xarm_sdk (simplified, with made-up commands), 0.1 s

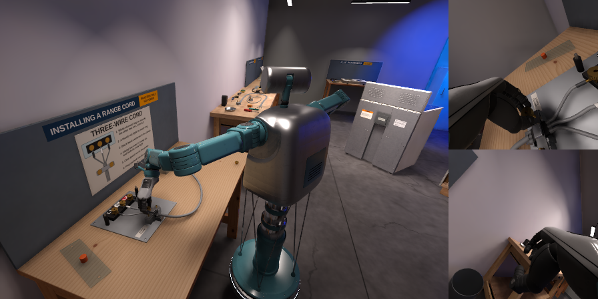R 376 -498 132, 65 2 -76, 76 -16 64, 18, tips 17 23 106, 17 70 108, 6 44 75. L 250 622 81, -1 -1 -100, 70 -72 0, 16, tips 15 -29 124, 24 -60 126, 6 -61 125. Base. Camera -474 868 723, 65 -61 -45, -67 -74 4
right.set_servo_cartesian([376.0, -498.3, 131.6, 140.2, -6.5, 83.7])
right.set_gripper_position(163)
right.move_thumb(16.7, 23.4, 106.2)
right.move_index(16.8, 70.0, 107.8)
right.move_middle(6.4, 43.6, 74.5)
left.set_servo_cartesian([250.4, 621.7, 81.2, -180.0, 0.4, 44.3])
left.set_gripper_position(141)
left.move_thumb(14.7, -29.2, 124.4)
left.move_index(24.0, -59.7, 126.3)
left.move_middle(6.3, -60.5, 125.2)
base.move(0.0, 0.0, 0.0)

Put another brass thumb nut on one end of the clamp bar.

right.set_servo_cartesian([376.2, -498.5, 131.9, 140.2, -6.5, 83.7])
right.set_gripper_position(164)
right.move_thumb(16.7, 23.5, 106.1)
right.move_index(16.7, 69.9, 107.8)
right.move_middle(6.4, 43.7, 74.6)
left.set_servo_cartesian([249.7, 623.8, 77.4, -180.0, -0.2, 44.8])
left.set_gripper_position(13)
left.move_thumb(16.6, -45.8, 119.4)
left.move_index(21.9, -49.5, 123.0)
left.move_middle(6.1, -53.5, 122.2)
base.move(0.0, 0.1, 0.0)
